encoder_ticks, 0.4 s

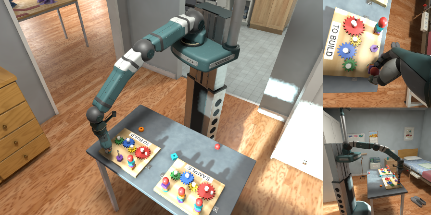R joints -9 89 40 51 -68, 670 76 103, -12 -59 -80, 17 78 -60, 35, tips 15 22 124, 21 71 125, 4 72 125. Torso joints 859. Base. Camera 852 863 1020, -42 -61 -67, -82 57 -2
1940,3058,2503,2628,1269,35,15,22,124,21,71,125,4,72,125,859,0,0,2048

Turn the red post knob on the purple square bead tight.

1933,2970,2699,2525,642,35,15,21,124,21,72,125,4,72,125,859,0,0,2048
